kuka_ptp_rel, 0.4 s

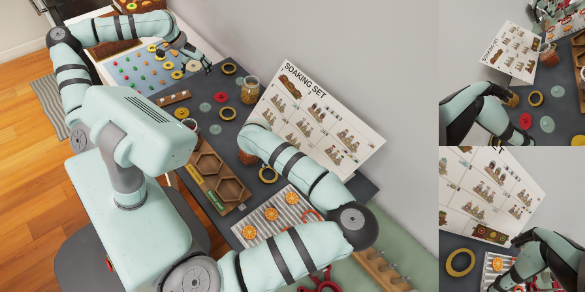R joints 113 46 -85 118 120 -126 170, 462 -77 1010, 0 -1 -100, 84 -55 1, 79, tips 13 -7 104, 18 84 106, 3 86 105. L joints -36 112 51 104 142 -63 -8, 458 368 1053, 0 -1 -100, -76 65 0, 75, tips 12 5 104, 18 -83 105, 3 -83 105. Torso joints 207. Base. Camera 65 -283 1745, 33 42 -84, 80 -59 2

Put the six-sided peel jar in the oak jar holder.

R: PTP_REL {A1 14.99, A2 -20.04, A3 -15.25, A4 -20.57, A5 7.41, A6 14.64, A7 0.12}
R: GRIP(79.1)
L: PTP_REL {A1 0.21, A2 -0.04, A3 0.16, A4 0.08, A5 -0.06, A6 -0.28, A7 0.36}
L: GRIP(75.4)
SET_torso({t1 -1.0})
